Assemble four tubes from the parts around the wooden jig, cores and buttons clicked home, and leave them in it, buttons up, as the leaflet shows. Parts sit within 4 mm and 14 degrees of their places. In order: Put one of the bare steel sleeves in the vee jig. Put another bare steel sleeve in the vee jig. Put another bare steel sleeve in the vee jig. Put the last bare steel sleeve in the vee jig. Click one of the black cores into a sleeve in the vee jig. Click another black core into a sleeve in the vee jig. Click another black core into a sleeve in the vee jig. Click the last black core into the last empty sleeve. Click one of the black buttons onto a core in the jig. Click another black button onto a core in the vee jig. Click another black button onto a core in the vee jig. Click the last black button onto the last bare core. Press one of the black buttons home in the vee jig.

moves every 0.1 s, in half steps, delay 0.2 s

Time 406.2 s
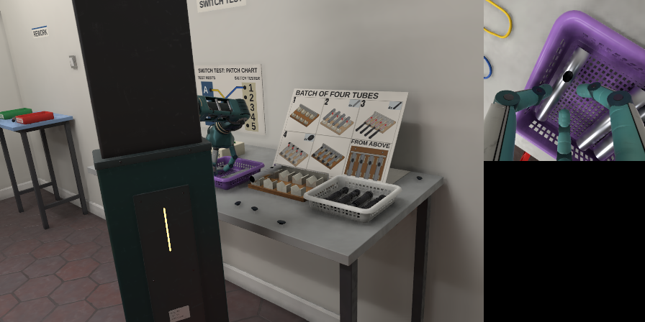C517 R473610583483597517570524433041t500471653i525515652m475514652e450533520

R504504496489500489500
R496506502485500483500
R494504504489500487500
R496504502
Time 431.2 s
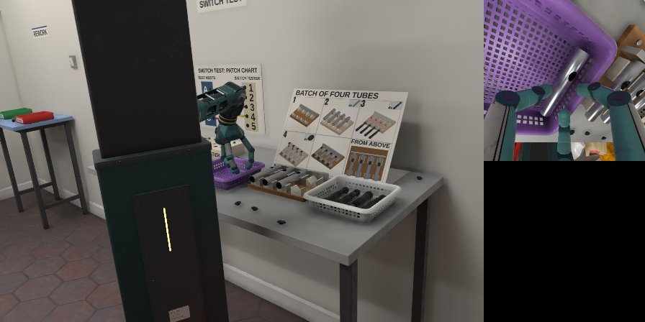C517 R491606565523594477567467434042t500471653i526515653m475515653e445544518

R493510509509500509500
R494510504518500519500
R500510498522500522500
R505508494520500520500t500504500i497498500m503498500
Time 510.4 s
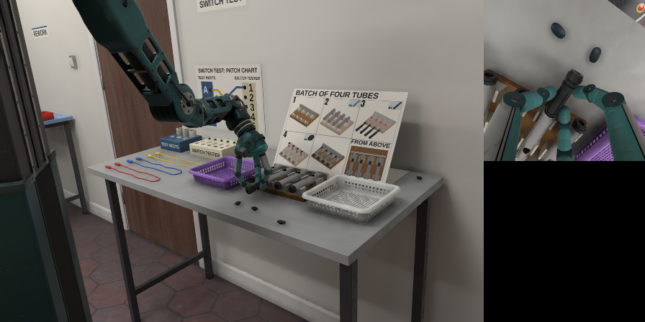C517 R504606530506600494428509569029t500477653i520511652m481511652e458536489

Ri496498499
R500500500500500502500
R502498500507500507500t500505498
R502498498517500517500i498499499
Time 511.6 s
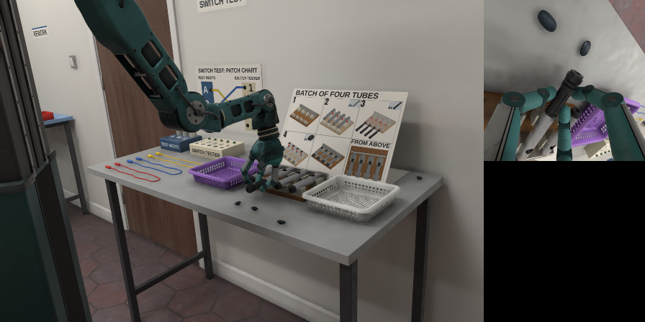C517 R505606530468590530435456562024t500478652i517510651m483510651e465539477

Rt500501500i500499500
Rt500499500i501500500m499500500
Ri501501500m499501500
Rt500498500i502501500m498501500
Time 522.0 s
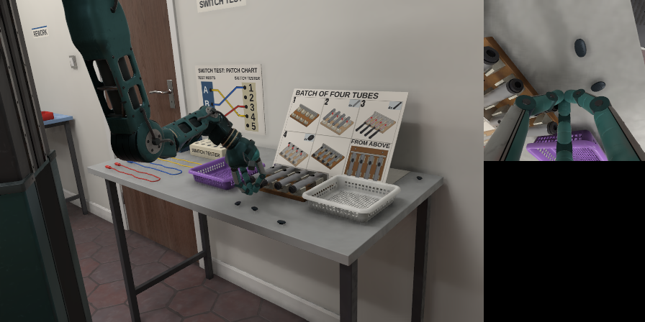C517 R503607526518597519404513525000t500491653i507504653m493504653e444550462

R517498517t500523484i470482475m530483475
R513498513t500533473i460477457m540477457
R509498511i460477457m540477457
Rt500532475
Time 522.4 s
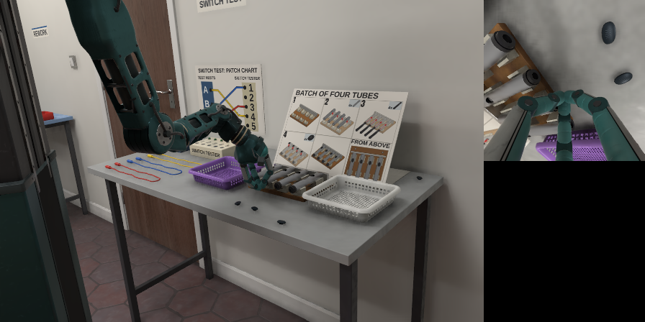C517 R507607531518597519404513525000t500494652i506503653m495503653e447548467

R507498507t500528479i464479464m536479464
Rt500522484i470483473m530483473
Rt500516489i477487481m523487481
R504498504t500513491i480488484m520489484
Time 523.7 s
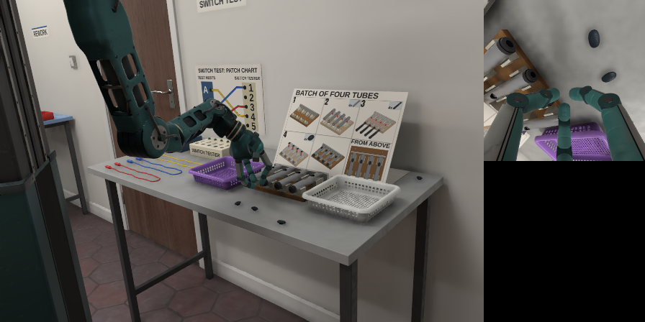C517 R504600527518597519404513525018t500483652i515509652m485508653e444549463

Rt500501500i499499500
hold
Rm501499500
Rt500499501i501500501m499500501
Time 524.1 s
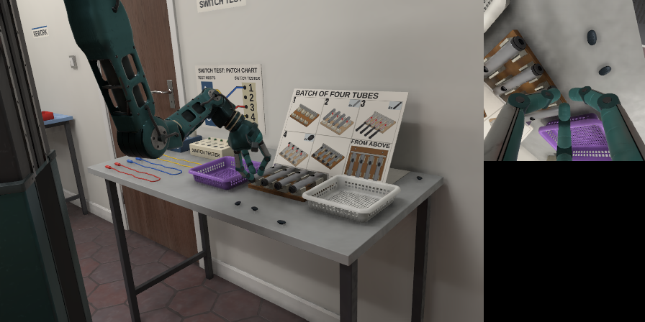C517 R503596527518597519404513525014t500485652i513508652m486508653e444549463

Rt500485506i513507505m488507505
Rt500463506i534520506m466520506
Rt500447502i549529501m450529501
Rt500451496i546526495m454526495
Rt500467493
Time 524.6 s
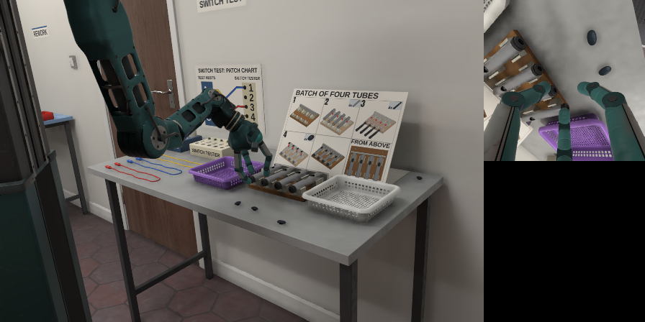C517 R503596527518597519404513525087t500448659i544526659m455526660e444549463

Rt500484495
hold
hold
Rt500501500
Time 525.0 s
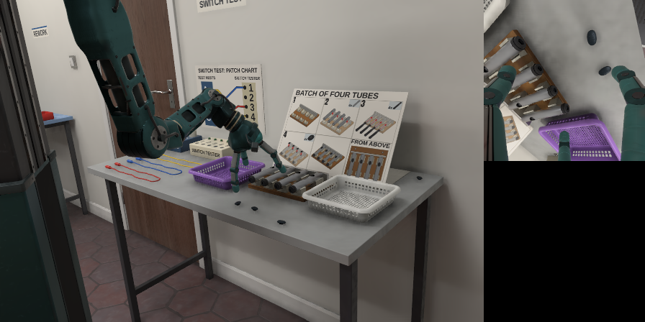C517 R503596527518597519404513525148t500415652i572542653m428542653e444549463

R501500492500504500500t500511500i497498500m503498499
R504502470500512502500t500514500i492495500m508495499
R505506443498520502500t500511500i490494500m509495500
R507508415496530504500t500507500i491495500m510494500
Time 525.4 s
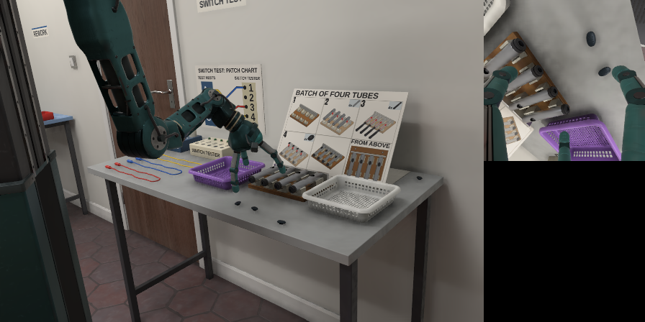C517 R504596524518597518405513528138t500425653i568540653m432539653e444550462

R508508399497536506500t500505500i491495500m510494500
R509508393498538506500t500504500i491495500m510494500
R511510391496540504500t500505500i491495500m510494500
R511510391496540504500t500506500i491495500m510494500
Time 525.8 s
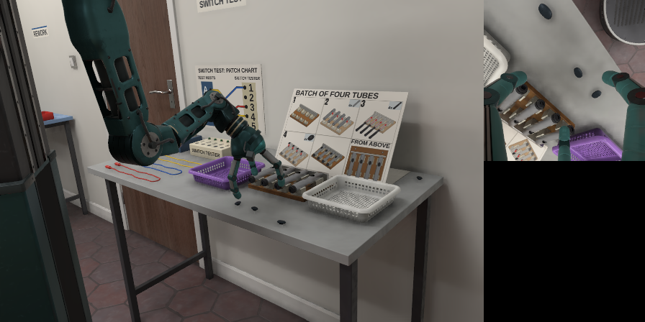C517 R505598504518598512414509550114t500433653i556533653m445532653e441551453

R511508391497540506500t500507500i491495500m510494500
R511508391498540506500t500508500i491495500m510494500
R509510393498538506500t500508500i490494500m510494496
R509510395498538506500t500508500i490494495m510494491
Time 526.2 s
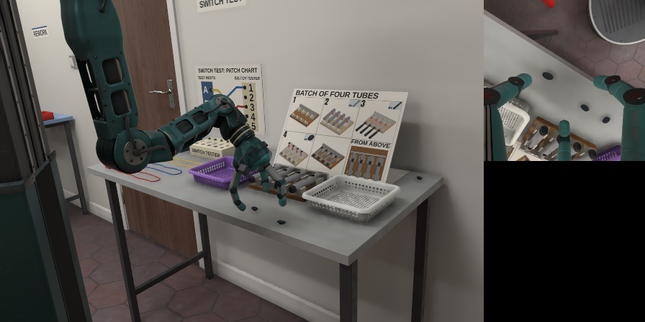C517 R508599483517598507430507571094t500440653i547527653m455526653e438552448

R508508407498534506500t500508500i490494490m510494487
R508506427498526504500t500510499i490494486m510494488
R506504453498516502500t500512493i490494489m510494493
R502502480498508500500t500512489i490494494m508495497
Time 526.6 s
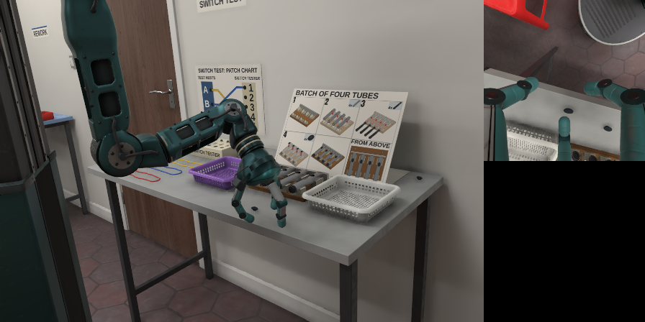C517 R509601462513599503450504587065t500451653i533519646m469518642e435552445

Rt500512486i493496497m502499499
Rt500511491i497499499m502499500
Rt500508495i498499499
Rt500506499m502499500
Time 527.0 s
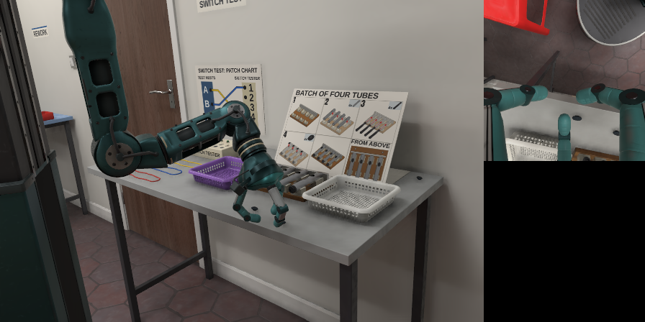C517 R509602458513599502455504589040t500468639i523513637m477513637e434552445

Rt500495503i496498498m504498498
Rt500502499i488493493m512493492
Rt500503499i500500501m499500500 B500500502
Rm496502502 B500500508
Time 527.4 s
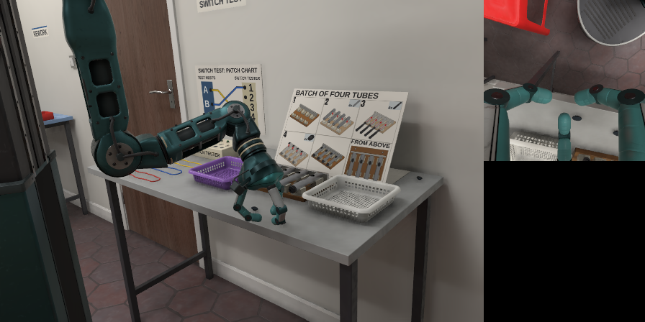C517 R510602458513599502455504589033t500471639i520511635m480511636e434552445

B500500520
B500500532
Ri501501500 B500500543
B500500553
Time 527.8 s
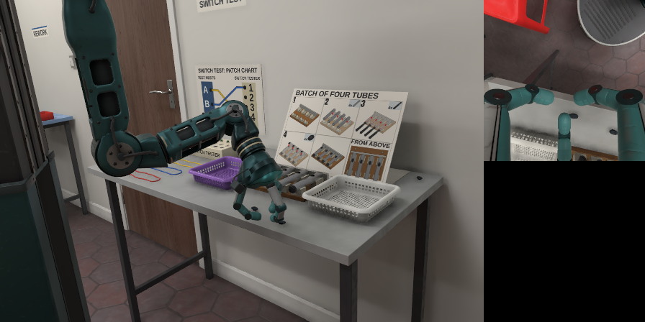C517 R509602462513599502452504587031t500475637i520512637m480512636e434552446

R500500502 B500500562
B500500569
B500500574
R498500500500498500500 B500500578
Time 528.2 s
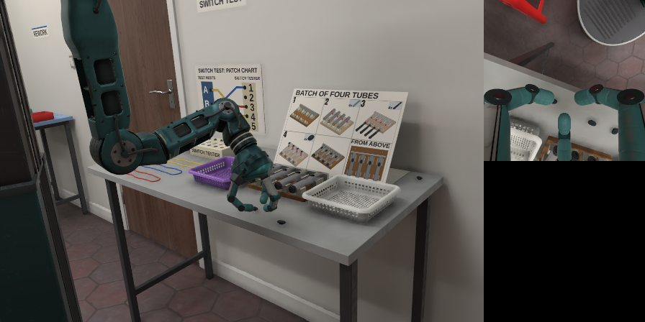C517 R503602479512599505436504577032t500475637i521512637m479512636e433552450

B500500580
B500500580
B500500578
B500500575
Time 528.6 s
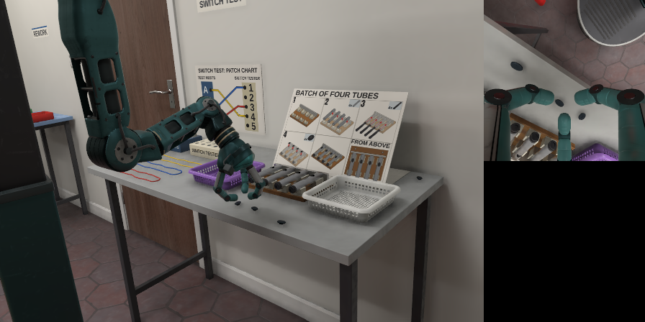C517 R494602496511599507421504561032t500475637i521512637m479512636e431552453

B500500569
B500500562
B500500554
B500500545
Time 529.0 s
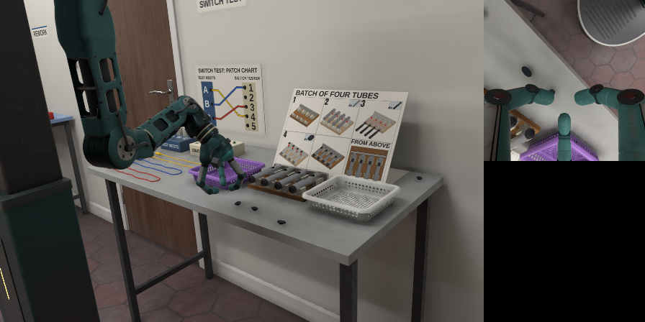C517 R478602513509599509409505541032t500475637i521512637m479512636e428552456

R502500500 B500500533
B500500522
R502498500500502500500 B500500510
R502498498
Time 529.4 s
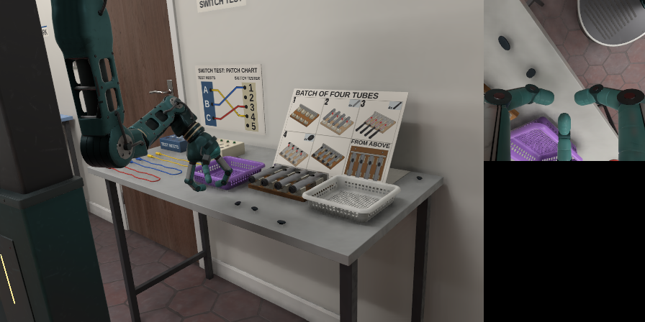C517 R471602519508599510405505532032t500475637i521512637m479512636e426552458

hold
hold
hold
R519502484498510500500
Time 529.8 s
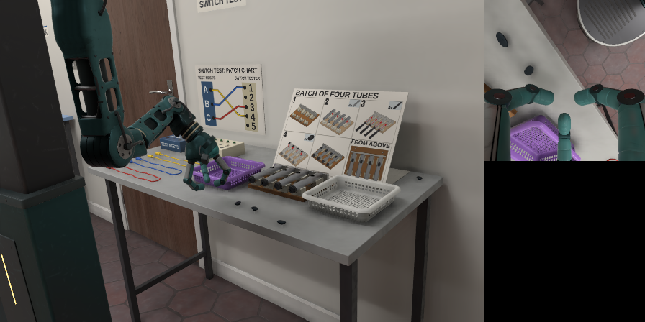C517 R471602520508599510405505531032t500475637i521512637m479512636e426552458

R543504466498522502500
R566506448496534504500
R581506437494542504500
R589506431494546504500
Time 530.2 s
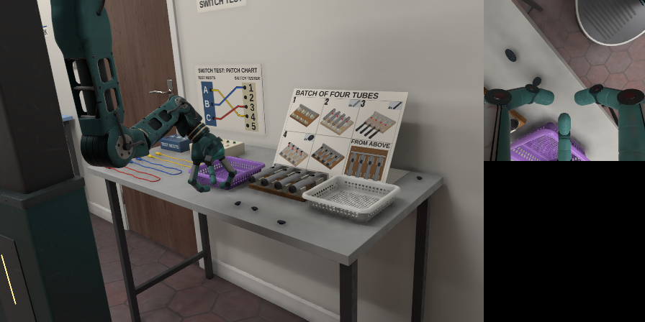C517 R479602513508599508411503545032t500475637i521512637m479512636e427552459

R591508430496548504500
R590508428497548506500
R591506430495546506500
R591506430495546506500
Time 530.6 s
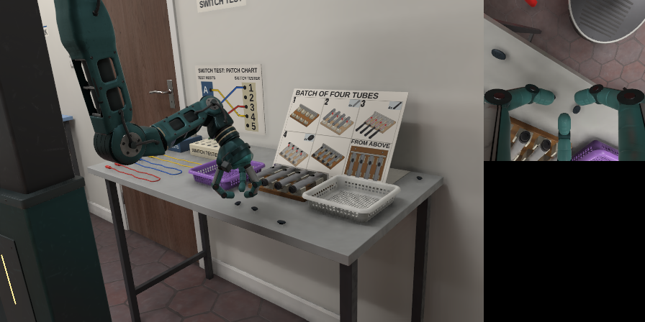C517 R498604498505600503431501573032t500475637i521512637m479512636e434551465

R585506435496544504500
R568504446498536502500
R549502462498524502500
R524502480498512502500
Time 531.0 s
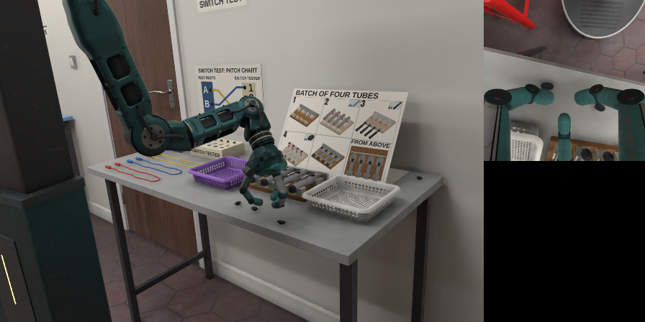C517 R513605486501600501454500589032t500475637i521512637m479512636e445549469

R507500493498504500500
hold
hold
hold
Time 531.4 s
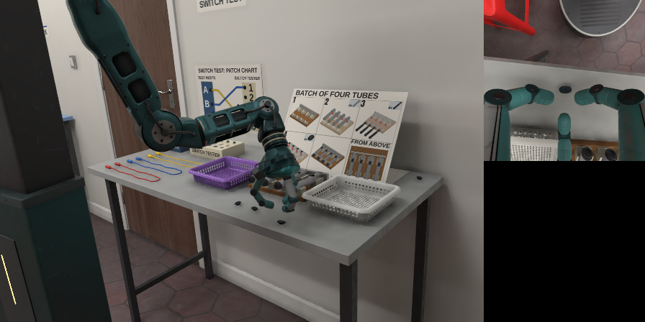C517 R518606482500600500462500592032t500475637i521512637m479512636e452547470

hold
R500500502
hold
R500500502
hold
